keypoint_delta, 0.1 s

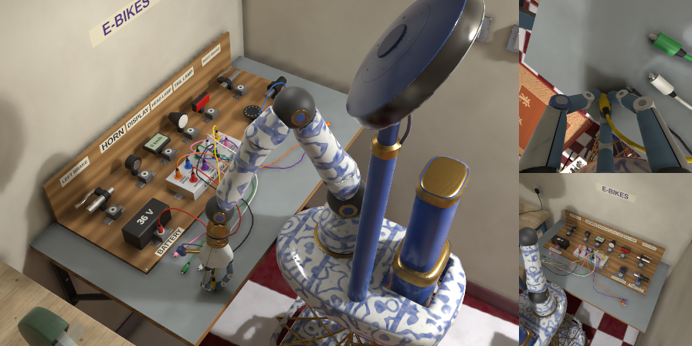R -142 1368 899, -12 96 -24, 42 27 87, 9, tips 0 -17 146, 9 5 145, -9 6 145. Base. Camera 1387, -1 72 69, 100 1 0

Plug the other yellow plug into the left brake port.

R500498500504503508496498492t500509496i492495496m508494496 B500500500
